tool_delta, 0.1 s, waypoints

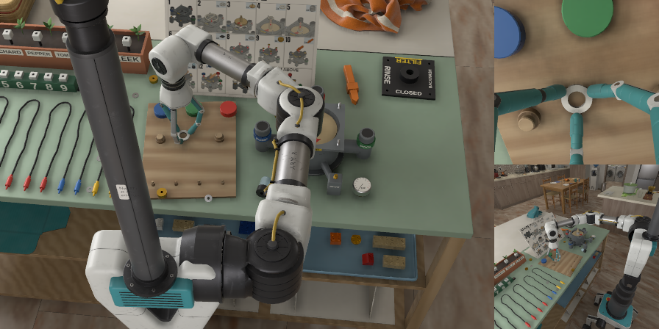R -208 1391 1080, 0 100 0, 76 0 -65, 29, tips 0 -20 200, 17 10 200, -20 12 200. Base. Camera 1411, -2 82 57, 100 2 0

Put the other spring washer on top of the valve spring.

R500500501500500500478t500508497i492495497m510494496 B500500500
